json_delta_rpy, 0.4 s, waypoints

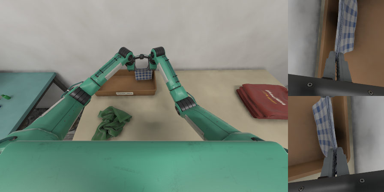R 785 -37 956, 41 24 -88, 89 10 44, 4. L 780 77 952, 43 -19 -88, -90 2 -44, 4. Base. Head 0 55. Camera 130 0 1486, 57 0 -82, 0 -100 0

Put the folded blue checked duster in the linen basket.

{"right": {"position": {"x": -84.0, "y": -4.0, "z": -74.9}, "rotation": {"roll": -0.8, "pitch": 7.9, "yaw": -0.3}}, "left": {"position": {"x": -84.0, "y": -2.4, "z": -74.7}, "rotation": {"roll": -0.1, "pitch": 7.7, "yaw": 0.1}, "grip": 0.03}}
